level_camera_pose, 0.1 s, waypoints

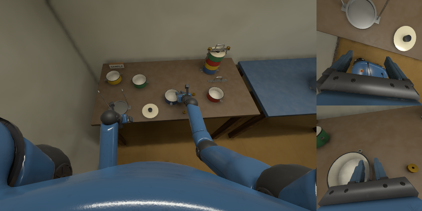R 161 820 581, -20 60 78, 97 0 25, 30. L -218 750 317, 1 95 32, 98 -7 17, 94. Base. Camera 1617, 0 87 50, 100 0 0
R540705395480560578597500525030 L446688329501595532598493517094 B500500500

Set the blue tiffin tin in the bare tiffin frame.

R540705395480560577597500526000 L446687329
